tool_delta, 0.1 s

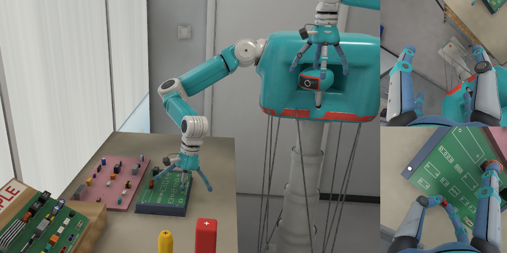R -15 606 1046, -16 99 1, 11 1 99, 10, tips 0 -12 123, 91 0 113, 0 12 123, -91 0 112. L 372 209 1022, 0 100 0, -98 0 19, 126, tips 0 73 123, 73 0 123, 0 -73 123, -73 0 123. Base. Camera 1512, 1 35 94, 100 -2 0

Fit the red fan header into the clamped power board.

R500499501500491500490t500501500i502500499m500498499r500500500 L500500500500500500500
